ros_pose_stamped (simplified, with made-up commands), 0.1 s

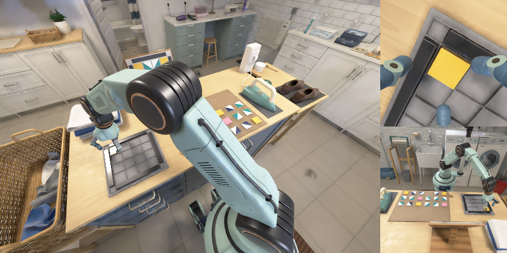R 484 366 59, 2 26 -97, -5 -96 -26, 70, tips 0 -45 146, 36 20 146, -36 21 147. Base. Camera 41 176 601, 53 -29 -79, -48 -88 0
pose: {position: {x: 0.4842, y: 0.3660, z: 0.0594}, orientation: {x: -0.991, y: 0.023, z: -0.005, w: 0.131}}
gripper: {position: 0.0699}
thumb: {thumb_x: 0.0000, thumb_y: -0.0453, thumb_z: 0.1464}
index: {index_x: 0.0364, index_y: 0.0200, index_z: 0.1464}
middle: {middle_x: -0.0364, middle_y: 0.0208, middle_z: 0.1467}
base: {forward: 0.0000, left: 0.0000, turn_left: 0.000}

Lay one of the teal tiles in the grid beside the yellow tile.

pose: {position: {x: 0.4802, y: 0.3124, z: 0.0694}, orientation: {x: -0.991, y: 0.019, z: -0.004, w: 0.131}}
gripper: {position: 0.0661}
thumb: {thumb_x: 0.0000, thumb_y: -0.0406, thumb_z: 0.1464}
index: {index_x: 0.0362, index_y: 0.0203, index_z: 0.1469}
middle: {middle_x: -0.0354, middle_y: 0.0203, middle_z: 0.1462}
